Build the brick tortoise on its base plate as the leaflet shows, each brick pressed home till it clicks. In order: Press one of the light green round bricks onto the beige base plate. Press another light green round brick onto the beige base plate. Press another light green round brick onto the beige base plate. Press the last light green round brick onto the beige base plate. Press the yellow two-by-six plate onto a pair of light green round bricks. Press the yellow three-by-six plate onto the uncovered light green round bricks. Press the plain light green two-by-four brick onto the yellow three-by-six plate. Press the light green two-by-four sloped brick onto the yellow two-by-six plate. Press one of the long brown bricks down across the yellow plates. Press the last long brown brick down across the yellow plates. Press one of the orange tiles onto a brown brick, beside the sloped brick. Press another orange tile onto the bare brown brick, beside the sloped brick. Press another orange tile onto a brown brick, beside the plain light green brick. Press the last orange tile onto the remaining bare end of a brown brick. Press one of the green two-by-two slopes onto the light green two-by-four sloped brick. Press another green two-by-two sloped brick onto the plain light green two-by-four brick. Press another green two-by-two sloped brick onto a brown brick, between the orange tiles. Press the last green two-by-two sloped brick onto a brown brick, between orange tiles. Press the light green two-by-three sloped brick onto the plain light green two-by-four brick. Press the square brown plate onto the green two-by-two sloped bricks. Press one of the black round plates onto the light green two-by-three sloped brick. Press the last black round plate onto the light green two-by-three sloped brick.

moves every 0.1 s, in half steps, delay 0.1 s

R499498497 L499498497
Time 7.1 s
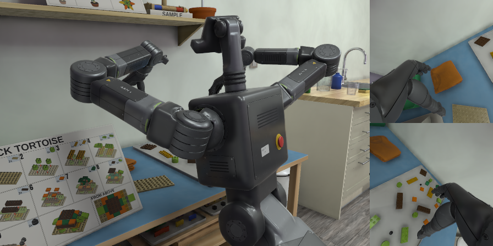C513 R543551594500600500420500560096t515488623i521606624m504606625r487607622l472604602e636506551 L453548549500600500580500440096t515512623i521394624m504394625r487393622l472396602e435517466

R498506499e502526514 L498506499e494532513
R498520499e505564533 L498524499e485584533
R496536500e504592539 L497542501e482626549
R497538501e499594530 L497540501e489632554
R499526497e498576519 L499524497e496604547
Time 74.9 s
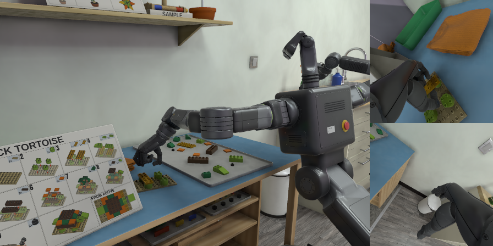C513 R672558672500600500442500581096t515488623i521606624m504606625r487607622l472604602e751526611 L468609544500600500598500518018t517477607i517430608m506456574r490460566l478461560e524549477

L531500596500540500500
L531500597500540500500
R500500502 L531500597500542500500
L531500597500542500500
L531500596500542500500
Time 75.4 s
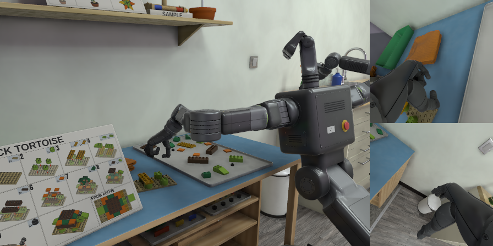C513 R672558672500600500442500581096t515488623i521606624m504606625r487607622l472604602e751526611 L474609565500600500599500487018t516477606i517430608m506456574r490460566l478461560e518552484

L531500596502540500500
L530498594502540500500
L531498596500540500500
L531498596500540500500
L531500596500540500500e474514564
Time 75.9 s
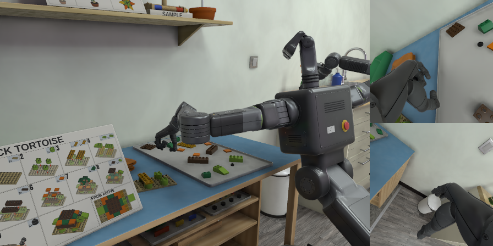C513 R672558672500600500442500581096t515488623i521606624m504606625r487607622l472604602e751526611 L482609589500600500589500454018t516477606i517430608m506456574r490460566l478461560e510558496

L530500594500540500500
L531498596502542500500
L532500593502540500500
L530498594502540500500
L531498596500540500500
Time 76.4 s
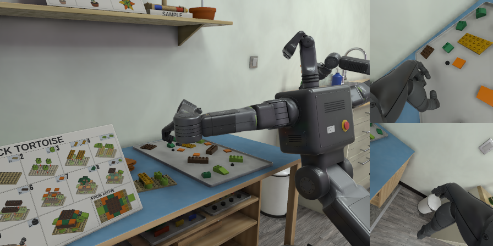C513 R672558672500600500442500581096t515488623i521606624m504606625r487607622l472604602e751526611 L490609614500600500565500424018t516477606i517430608m506456574r490460566l478461560e504563516

L531498596500542500500
L532498593500540500500
L532498593502540500500e498506579
L530500594502540501500e501504582
L529502590502540501500
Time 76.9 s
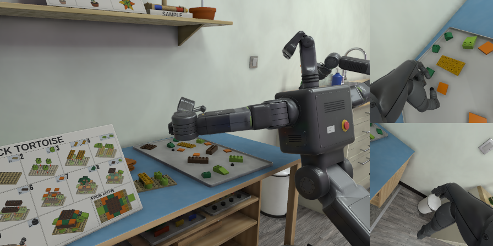C513 R672558672500600500442500581096t515488623i521606624m504606625r487607622l472604602e751526611 L497609635501600500539499408018t516477606i517430608m506456574r490460566l478461560e503565532

L527506580500536500500
L522514569500530500500
L515522548502520500500
L507530523502510500500
L503524505
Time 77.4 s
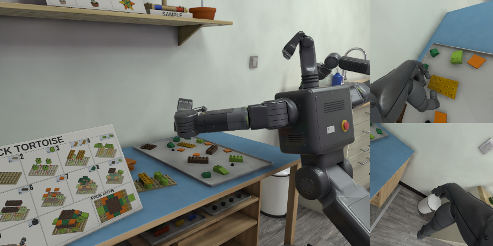C513 R672558673500600500442500581096t515488623i521606624m504606625r487607622l472604602e750526611 L503613653501600500514499401018t516477606i517430608m506456574r490460566l478461560e505568551

hold
hold
hold
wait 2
L499498496
L499498494
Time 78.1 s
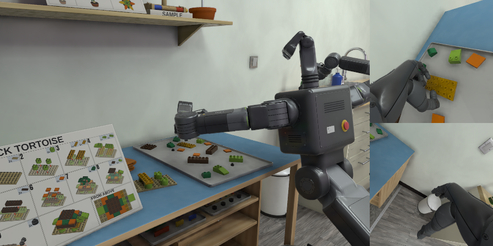C513 R672558672500600500442500581096t515488623i521606624m504606625r487607622l472604602e751526611 L503615653500600500514500401018t516477606i517430608m506456574r490460566l478461560e505569551

hold
L501498496
hold
hold
L501514498
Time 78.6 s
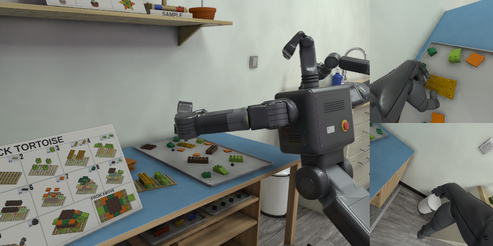C513 R672558672500600500442500581096t515488623i521606624m504606625r487607622l472604602e751526611 L503615652500600500514500401018t516477606i517430608m506456574r490460566l478461560e505569550

L501530498500500502500
L501536498
L500528498
L500516498
L501508498t501498500i500503500
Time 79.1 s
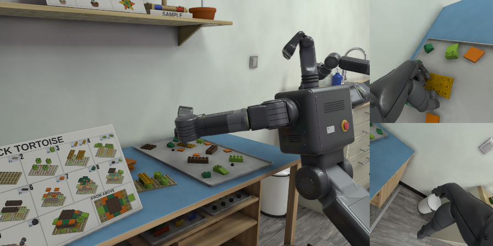C513 R672558672500600500442500581096t515488623i521606624m504606625r487607622l472604602e751526611 L503621652500600500514500401018t516477606i517430608m506456574r490460566l478461560e505572550

L501502498t501495500i500505500
L500504498
L500502498t500498500i500502500
L500500498t500498499i500503499m500500499l501500499
Lt500495498i501506498m500500497r500500497l501500497
Lt501492497i502508496
Lm500500497r500500497
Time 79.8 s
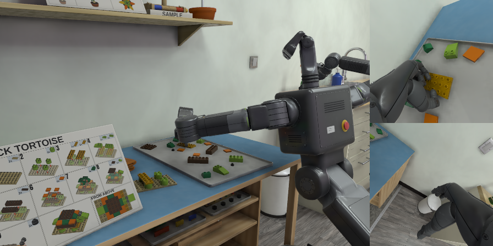C513 R672558672500600500442500581096t515488623i521606624m504606625r487607622l472604602e751526611 L503622652500600500514500401015t517475607i517433608m507456573r490460565l479461559e506572550

Lt501491497i502509497m500500497r500500497l501500498
Lm500500497l501499498
Lm500500497r500500497l501499498
Lm500500497r500500497l500500498
L500498498
